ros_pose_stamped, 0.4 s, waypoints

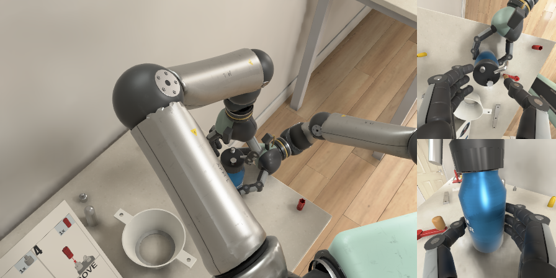R 529 125 53, -29 95 -10, 96 29 0, 63, tips 0 -42 145, 23 38 146, 0 38 146, -23 38 147. L 524 134 188, 1 -1 -100, -74 -68 0, 64, tips 0 42 144, 23 -31 147, 0 -40 147, -23 -33 147. Base. Camera -87 417 1139, 56 -20 -80, -28 -96 4
right_pose: {position: {x: 0.5290, y: 0.1253, z: 0.0529}, orientation: {x: -0.441, y: -0.596, z: -0.399, w: 0.539}}
right_gripper: {position: 0.0625}
right_thumb: {thumb_x: 0.0000, thumb_y: -0.0423, thumb_z: 0.1448}
right_index: {index_x: 0.0230, index_y: 0.0377, index_z: 0.1464}
right_middle: {middle_x: 0.0000, middle_y: 0.0379, middle_z: 0.1465}
right_ring: {ring_x: -0.0230, ring_y: 0.0382, ring_z: 0.1468}
left_pose: {position: {x: 0.5241, y: 0.1337, z: 0.1881}, orientation: {x: 0.916, y: -0.401, z: 0.005, w: 0.004}}
left_gripper: {position: 0.0640}
left_thumb: {thumb_x: 0.0000, thumb_y: 0.0420, thumb_z: 0.1443}
left_index: {index_x: 0.0230, index_y: -0.0314, index_z: 0.1470}
left_middle: {middle_x: 0.0000, middle_y: -0.0397, middle_z: 0.1466}
left_ring: {ring_x: -0.0230, ring_y: -0.0326, ring_z: 0.1467}
base: {forward: 0.0000, left: 0.0000, turn_left: 0.000}

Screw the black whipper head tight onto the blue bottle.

right_pose: {position: {x: 0.5289, y: 0.1252, z: 0.0530}, orientation: {x: -0.441, y: -0.596, z: -0.399, w: 0.540}}
right_gripper: {position: 0.0480}
right_thumb: {thumb_x: 0.0000, thumb_y: -0.0085, thumb_z: 0.1358}
right_index: {index_x: 0.0230, index_y: 0.0191, index_z: 0.1427}
right_middle: {middle_x: 0.0000, middle_y: 0.0192, middle_z: 0.1428}
right_ring: {ring_x: -0.0230, ring_y: 0.0189, ring_z: 0.1437}
left_pose: {position: {x: 0.5246, y: 0.1329, z: 0.1959}, orientation: {x: 1.000, y: -0.002, z: 0.002, w: 0.004}}
left_gripper: {position: 0.0711}
left_thumb: {thumb_x: 0.0000, thumb_y: 0.0458, thumb_z: 0.1455}
left_index: {index_x: 0.0230, index_y: -0.0438, index_z: 0.1470}
left_middle: {middle_x: 0.0000, middle_y: -0.0437, middle_z: 0.1467}
left_ring: {ring_x: -0.0230, ring_y: -0.0432, ring_z: 0.1467}
base: {forward: -0.0001, left: -0.0002, turn_left: 0.000}
